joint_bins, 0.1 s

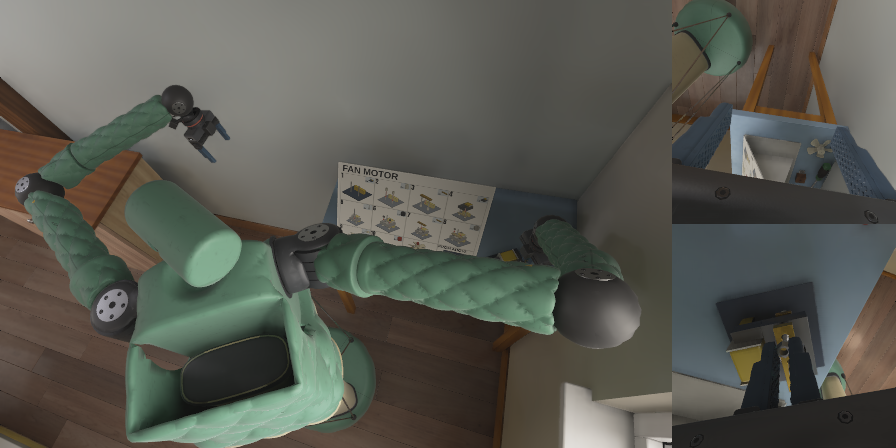R joints 55 137 -108 113 102 -42 -124, 25 -858 115, 0 0 -100, -100 -1 0, 10. L joints 92 36 -80 117 104 -90 -43, 622 8 383, -12 -17 -98, 82 -58 0, 90. Torso joints 904. Base. Camera -312 -313 1296, 49 1 -87, -24 -96 -15

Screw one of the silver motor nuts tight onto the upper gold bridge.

128 127 127 127 128 129 128 18 128 128 128 128 128 128 128 208 128 128 128 128
